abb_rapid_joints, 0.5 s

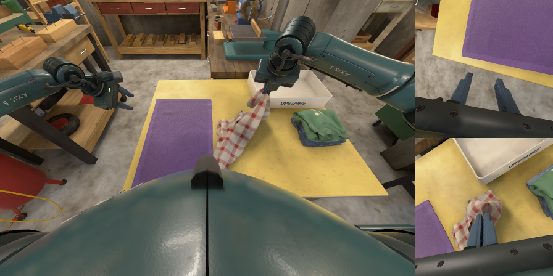R joints 81 44 -75 105 -119 94 74, 534 -213 1013, 40 -13 -91, -30 -95 0, 2. L joints 72 67 -77 101 -101 55 -59, 546 308 955, 48 -25 -84, -87 -1 -49, 43. Torso joints 406. Base. Head 0 54. Camera 102 0 1324, 58 0 -81, 0 -100 0
T_ROB_R: MoveAbsJ [81.0,44.2,-74.8,105.1,-118.5,94.0,74.3], vmax, fine, tool0;
T_ROB_R: g_MoveTo 2.2;
T_ROB_L: MoveAbsJ [72.5,67.0,-77.3,100.5,-100.8,55.2,-59.5], vmax, fine, tool0;
T_ROB_L: g_MoveTo 42.7;
Set_torso [406.1];
Set_base [0.0,0.0,0.0];
Set_head [0.0,54.3];

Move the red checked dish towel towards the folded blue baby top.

T_ROB_R: MoveAbsJ [73.8,51.0,-76.2,108.0,-118.3,88.7,72.4], vmax, fine, tool0;
T_ROB_R: g_MoveTo 2.8;
Set_base [0.0,-0.1,0.0];
